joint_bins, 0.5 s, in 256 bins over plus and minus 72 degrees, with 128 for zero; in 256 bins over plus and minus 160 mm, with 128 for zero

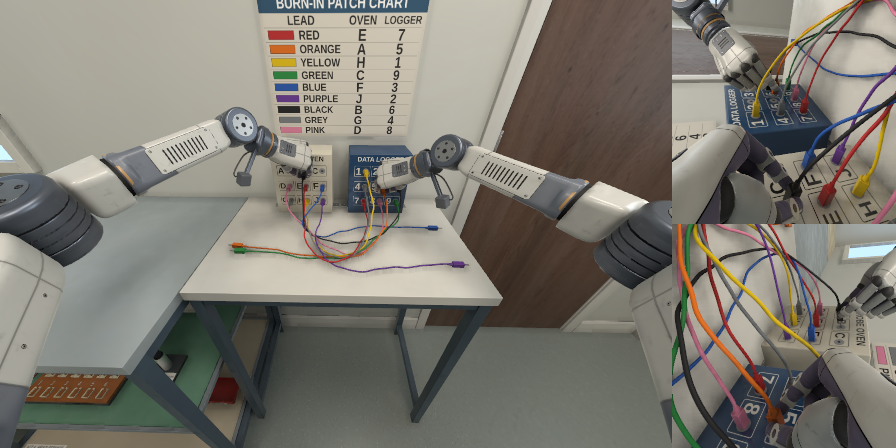R joints 99 37 -92 71 114 -43 -81, 749 -142 104, 71 2 -70, -4 100 0, 1, tips 15 36 124, 16 58 126, 7 45 63, -10 43 56, -22 41 51. L joints 104 30 -92 64 117 -47 -81, 754 96 152, 71 -5 -70, 7 100 0, 1, tips 17 -36 125, 16 -59 126, 7 -45 63, -10 -43 56, -22 -42 51. Torso joints 519. Base. Head 0 34. Camera 139 0 399, 83 0 -56, 0 -100 0

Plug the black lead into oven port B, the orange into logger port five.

127 126 130 123 129 126 125 0 128 128 128 128 128 128 128 128 128 128 128 128 128 128 128 127 126 129 123 129 126 125 0 128 128 128 128 128 128 128 128 128 128 128 128 128 128 128 128 128 128 128 128 128
